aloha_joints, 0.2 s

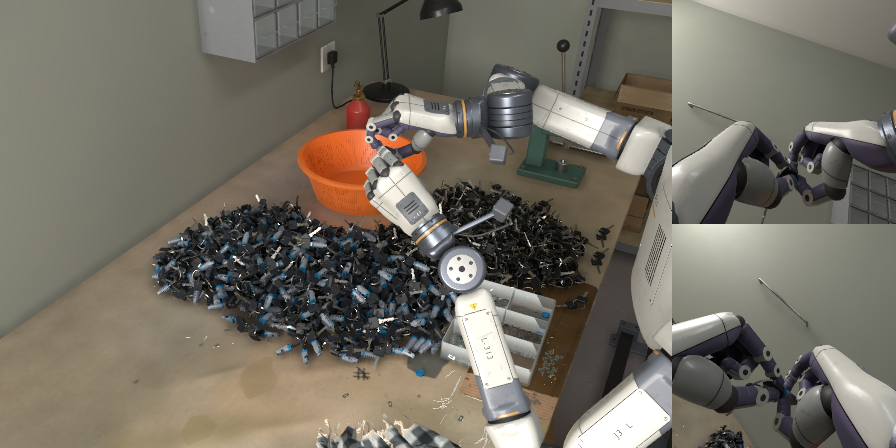R joints 99 23 -74 113 26 -85 65, 591 18 420, 71 2 -70, 67 28 69, 0, tips 16 36 106, 18 57 108, 7 45 63, -10 43 56, -22 42 51. L joints 35 22 -27 121 -11 -21 95, 571 43 426, 54 -84 10, -49 -41 -77, 0, tips 16 -38 124, 17 -53 125, 6 -45 63, -10 -43 56, -22 -42 50. Torso joints 597. Base. Camera 415 992 908, 20 -82 -54, -97 -24 1
[0.616, 0.377, -0.468, 2.112, -0.188, -0.371, 1.659, 0.00, 0.016, -0.038, 0.124, 0.017, -0.053, 0.125, 0.006, -0.045, 0.063, -0.010, -0.043, 0.056, -0.022, -0.042, 0.050, 1.736, 0.399, -1.299, 1.977, 0.452, -1.488, 1.127, 0.00, 0.016, 0.036, 0.106, 0.018, 0.057, 0.108, 0.007, 0.045, 0.063, -0.010, 0.043, 0.056, -0.022, 0.042, 0.051, 0.597, 0.000, 0.000, 0.000]

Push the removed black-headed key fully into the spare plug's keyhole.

[0.627, 0.360, -0.478, 2.100, -0.192, -0.373, 1.654, 0.00, 0.022, -0.064, 0.112, 0.021, -0.026, 0.111, 0.006, -0.045, 0.063, -0.011, -0.043, 0.056, -0.022, -0.042, 0.050, 1.738, 0.391, -1.301, 1.977, 0.452, -1.491, 1.129, 0.00, 0.020, 0.051, 0.098, 0.022, 0.043, 0.099, 0.007, 0.044, 0.063, -0.010, 0.042, 0.056, -0.021, 0.041, 0.052, 0.597, 0.000, 0.000, 0.000]
